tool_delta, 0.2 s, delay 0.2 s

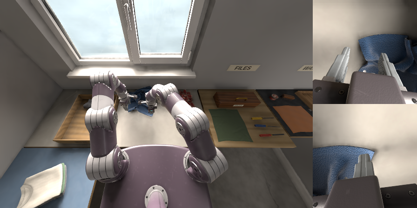R -40 788 461, 0 100 0, 5 0 -100, 0. L -249 755 504, -2 100 3, 16 -2 99, 58. Base. Head 0 55. Camera 1641, 0 82 57, 100 0 0

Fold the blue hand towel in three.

R490505473500500487500 L487500506502498502500 B500500500
